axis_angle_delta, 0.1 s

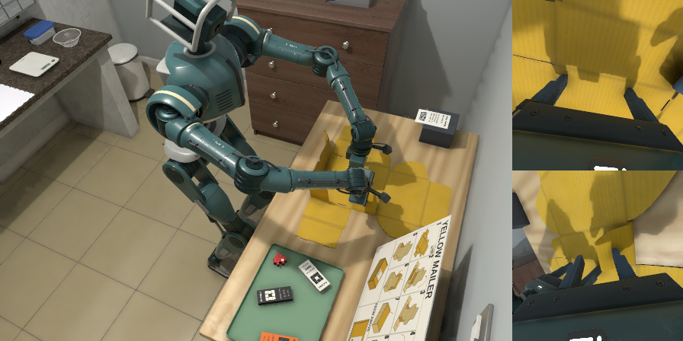R 615 -48 56, 13 54 -84, 2 -84 -54, 51. L 558 51 15, 1 1 -100, 1 -100 -1, 104. Base. Camera 727 -926 1153, -34 57 -75, 90 43 -8

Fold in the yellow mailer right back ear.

right position: 0.1 1.7 -2.2; rotation: 0.93 0.35 0.09 0.2; gripper: 4.9
left position: -0.3 0.2 -1.7; rotation: 0.98 0.19 -0.05 3.1; gripper: 10.5
base: 0.0 0.0 0.0
